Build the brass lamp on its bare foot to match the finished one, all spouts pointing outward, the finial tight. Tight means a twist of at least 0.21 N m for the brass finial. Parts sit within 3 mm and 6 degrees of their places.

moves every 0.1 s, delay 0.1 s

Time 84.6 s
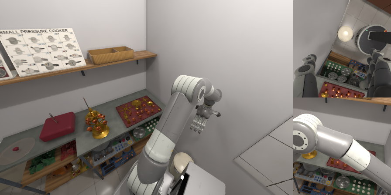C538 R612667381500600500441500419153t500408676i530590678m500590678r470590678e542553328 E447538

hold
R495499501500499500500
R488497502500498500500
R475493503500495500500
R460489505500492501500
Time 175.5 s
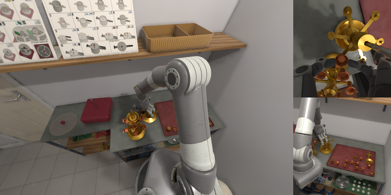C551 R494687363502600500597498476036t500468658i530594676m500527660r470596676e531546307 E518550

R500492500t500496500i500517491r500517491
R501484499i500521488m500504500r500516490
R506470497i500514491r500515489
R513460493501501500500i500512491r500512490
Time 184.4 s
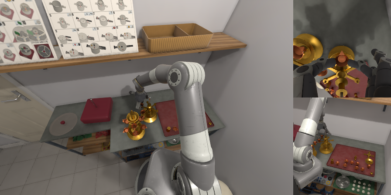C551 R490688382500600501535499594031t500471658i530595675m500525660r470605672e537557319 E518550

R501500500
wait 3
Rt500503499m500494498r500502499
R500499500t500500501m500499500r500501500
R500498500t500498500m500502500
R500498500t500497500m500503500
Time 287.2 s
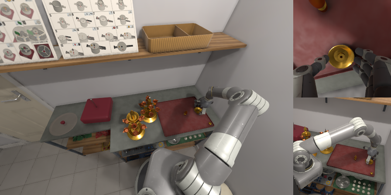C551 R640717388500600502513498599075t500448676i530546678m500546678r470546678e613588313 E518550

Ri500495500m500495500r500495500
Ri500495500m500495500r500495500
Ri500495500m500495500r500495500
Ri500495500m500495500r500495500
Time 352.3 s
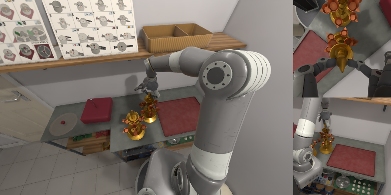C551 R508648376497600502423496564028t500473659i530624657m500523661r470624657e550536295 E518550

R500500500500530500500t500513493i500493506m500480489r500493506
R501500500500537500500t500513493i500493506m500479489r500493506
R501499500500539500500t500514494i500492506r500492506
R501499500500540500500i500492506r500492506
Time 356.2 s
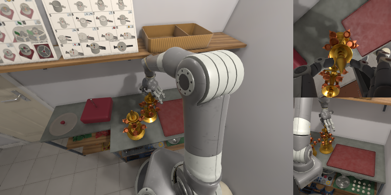C551 R509648375503600499591497458060t500459665i530614666m500542669r470614666e535535292 E518550

R500498499t500494509i500509492m500504507r500509492
R500497500i500508493m500498502r500508493
R500492500t500502501i500508493r500508493
R500485500t500503499i500508493r500508493
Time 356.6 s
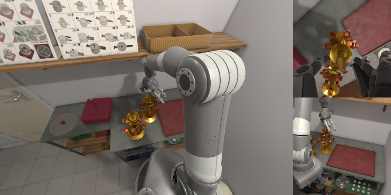C551 R509646375503600499591497458072t500450676i530620661m500546677r470620661e535535291 E518550

R501475499500501500500t500502499i500505496r500505496
R506468498500505500500
R521465494500514500500
R537467490500524500500
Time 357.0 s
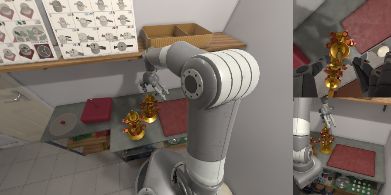C551 R514633374503600499586497449070t500452675i530625657m500545677r470625657e538532285 E518550

R551473489499533502500
R560481490497538504500
R563494494495538508500
R562506499494536512500
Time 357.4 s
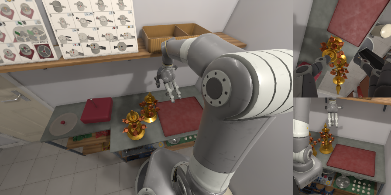C551 R538625370494600496547499412070t500452675i530625657m500545677r470625657e545528278 E518550

R558520507495529514500
R550531514497523515500
R536538517498515512500
R523539515500509507500
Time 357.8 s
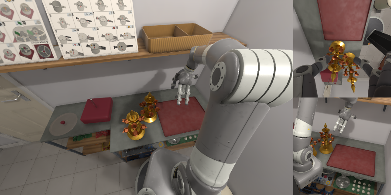C551 R559637375472596495513499401070t500452675i530625657m500545677r470625657e552533290 E518550

R511531509501504503500
R503520502501501501500
R500510500
hold
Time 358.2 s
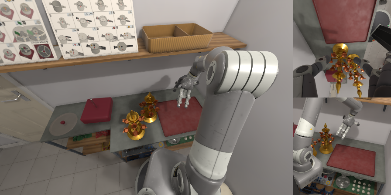C551 R562647378469595497509500400070t500452675i530625657m500545677r470625657e555537296 E518550

hold
hold
hold
hold
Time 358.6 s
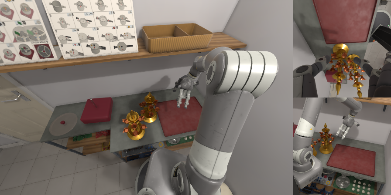C551 R562647378469595497509500400070t500452675i530625657m500545677r470625657e555537296 E518550

hold
hold
hold
hold
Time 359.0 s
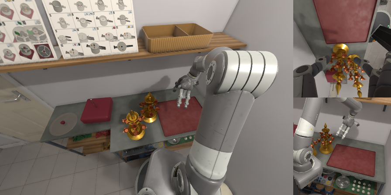C551 R562647378469595497509500400070t500452675i530625657m500545677r470625657e555537296 E518550

hold
hold
hold
hold
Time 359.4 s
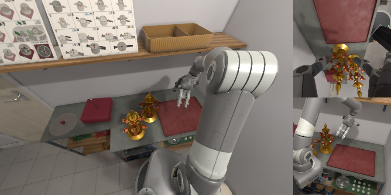C551 R562647378469595497509500400070t500452675i530625657m500545677r470625657e555537296 E518550

done
